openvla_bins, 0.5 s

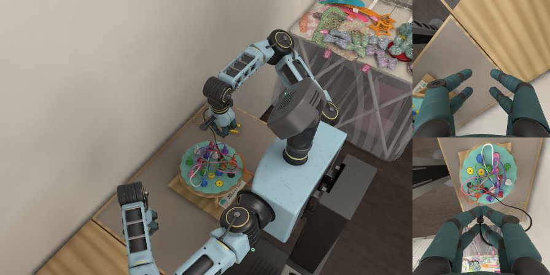R 59 -28 1297, 12 50 86, -72 -55 42, 0, tips 19 -3 132, 19 6 133, -19 4 133, -19 -7 132. L -206 292 1203, 0 61 79, -98 15 -12, 30, tips 18 23 131, 19 -23 131, -19 -23 131, -19 23 131. Base. Camera 1360, 0 -61 -79

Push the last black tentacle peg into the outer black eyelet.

139 172 129 142 91 68 0 128 128 128 128 128 128 128 128 128 128 128 128 128 128 128 128 128 128 68 128 128 128 128 128 128 128 128 128 128 128 128 128 128 128
